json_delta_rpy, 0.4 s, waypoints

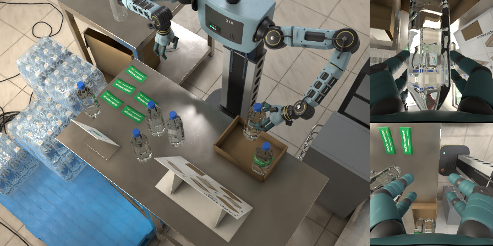R 314 -172 343, 0 0 -100, -100 -1 0, 56, tips 19 -36 131, 19 36 131, -19 36 131, -19 -36 131. L 328 331 249, 31 -72 -62, 91 41 -1, 61, tips 19 35 131, 19 -42 131, -19 -42 131, -19 40 131. Base. Camera 1155 663 1840, -35 -32 -88, -60 80 -5

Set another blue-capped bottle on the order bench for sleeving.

{"right": {"position": {"x": -0.2, "y": -0.5, "z": -0.1}, "rotation": {"roll": 0.2, "pitch": 0.0, "yaw": 0.0}, "thumb": {"thumb_x": 0.0, "thumb_y": -0.1, "thumb_z": -0.1}, "index": {"index_x": 0.0, "index_y": 0.3, "index_z": 0.0}, "middle": {"middle_x": 0.0, "middle_y": 0.2, "middle_z": 0.0}, "ring": {"ring_x": 0.0, "ring_y": -0.2, "ring_z": 0.0}}, "left": {"position": {"x": 38.1, "y": -182.9, "z": 0.1}, "rotation": {"roll": -0.4, "pitch": -0.4, "yaw": -14.3}, "grip": 0.41, "thumb": {"thumb_x": -0.5, "thumb_y": -33.4, "thumb_z": -11.4}, "index": {"index_x": 0.0, "index_y": 52.5, "index_z": -18.9}, "middle": {"middle_x": 0.0, "middle_y": 52.1, "middle_z": -18.9}, "ring": {"ring_x": 0.0, "ring_y": -51.8, "ring_z": -21.1}}, "base": {"forward": -0.1, "left": 0.0, "turn_left": 0.0}}
